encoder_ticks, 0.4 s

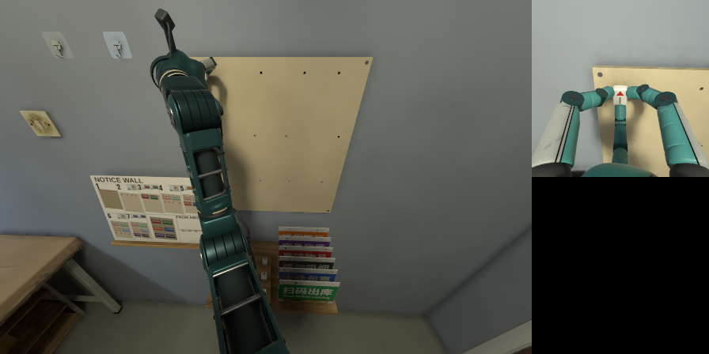R joints -109 77 96 12 -64 110, -91 619 706, 11 99 3, 87 -8 -48, 20, tips 0 -19 152, 16 9 151, -16 9 152. Torso joints 594. Base. Head 86 33. Camera 36 89 734, 6 84 -55, 100 -7 0
803,2924,3142,2179,1320,3301,20,0,-19,152,16,9,151,-16,9,152,594,0,0,2048,3026,2424

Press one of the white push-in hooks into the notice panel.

813,2930,3108,2193,1348,3292,5,0,5,138,-9,-9,133,9,-9,134,594,0,0,2048,3026,2424
